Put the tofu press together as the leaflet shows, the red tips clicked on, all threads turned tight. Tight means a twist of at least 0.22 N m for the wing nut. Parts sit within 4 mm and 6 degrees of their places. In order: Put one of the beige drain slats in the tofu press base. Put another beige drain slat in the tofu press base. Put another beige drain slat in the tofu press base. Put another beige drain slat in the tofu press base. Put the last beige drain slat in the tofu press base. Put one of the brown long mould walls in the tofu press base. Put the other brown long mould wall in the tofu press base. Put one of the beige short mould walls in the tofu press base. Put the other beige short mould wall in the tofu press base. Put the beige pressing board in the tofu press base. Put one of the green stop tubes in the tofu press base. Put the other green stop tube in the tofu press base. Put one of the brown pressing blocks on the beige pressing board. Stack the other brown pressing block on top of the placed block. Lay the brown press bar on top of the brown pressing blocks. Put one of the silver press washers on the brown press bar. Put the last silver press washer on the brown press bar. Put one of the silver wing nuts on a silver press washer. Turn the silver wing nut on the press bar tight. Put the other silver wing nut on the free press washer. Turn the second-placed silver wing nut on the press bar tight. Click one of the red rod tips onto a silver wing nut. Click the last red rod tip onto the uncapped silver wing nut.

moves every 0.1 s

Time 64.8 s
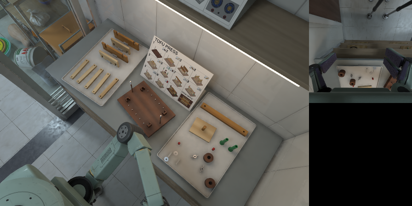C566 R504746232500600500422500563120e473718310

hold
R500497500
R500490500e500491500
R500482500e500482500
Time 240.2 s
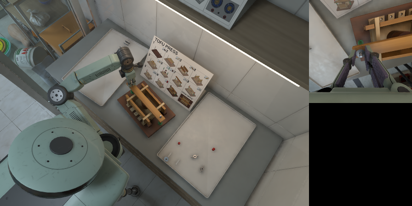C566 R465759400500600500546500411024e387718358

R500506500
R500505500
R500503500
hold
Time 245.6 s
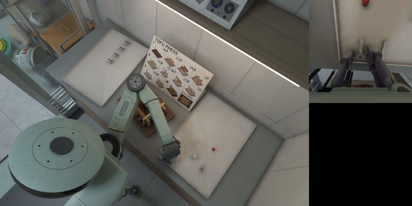C566 R519794296500600500581500442035e479723376

hold
hold
hold
hold
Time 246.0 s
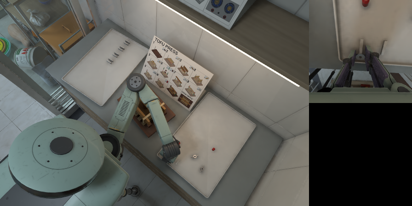C566 R519794296500600500581500442025e479723376

hold
R500500500500500500495
hold
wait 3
R500494500
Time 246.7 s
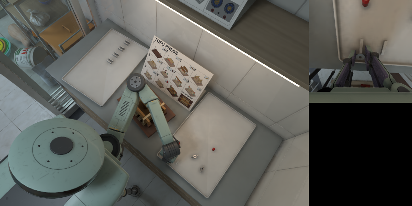C566 R519794296500600500581500442024e479723376

R500488501
R502490502
R505496505
R512500515
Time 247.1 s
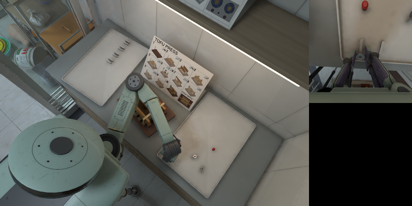C566 R520791297500600500581500442024e477722376

R519500524
R523500528e489509507
R523500528
R515502518
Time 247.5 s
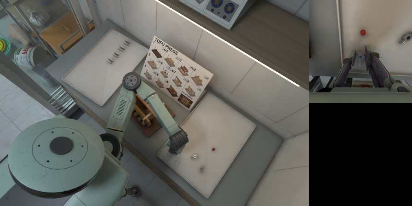C566 R528791307499600499581500442024e473725379

R508503509501500499500
R503506503
R501509501
R500507500
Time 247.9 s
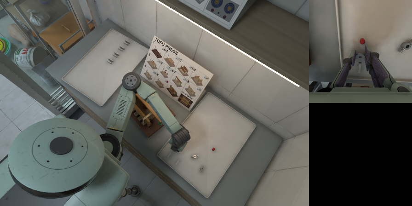C566 R531793311500600500581500442024e472726379

R500503500500500500510
R499501499500500500509
hold
R500500500
